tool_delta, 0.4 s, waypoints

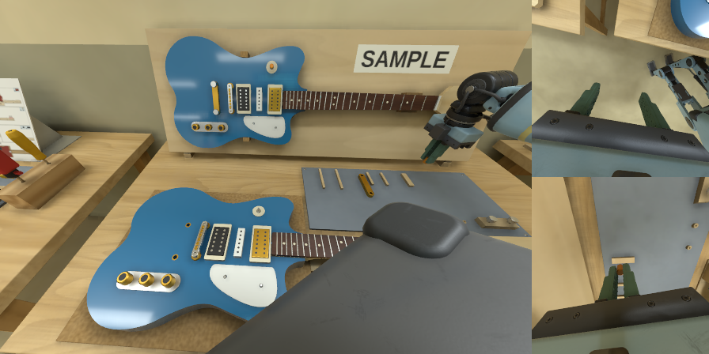R 516 354 441, 1 100 0, 12 0 -99, 11. L -464 271 -92, 0 100 -1, 100 0 -8, 70. Base. Head -32 45. Camera 1303, 0 71 71, 100 0 0

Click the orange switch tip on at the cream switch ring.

R350526500499500497489 L500500500500500500499 B500500500 E501500
